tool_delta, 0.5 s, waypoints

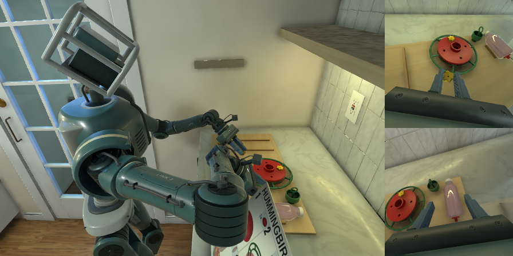R 208 552 515, 74 68 -5, -7 1 -100, 72. L 193 599 809, 64 63 -44, -56 0 -83, 24. Base. Camera 687, -3 50 87, 100 6 0

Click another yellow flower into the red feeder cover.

R500500500 L579539580485501512489 B500500500
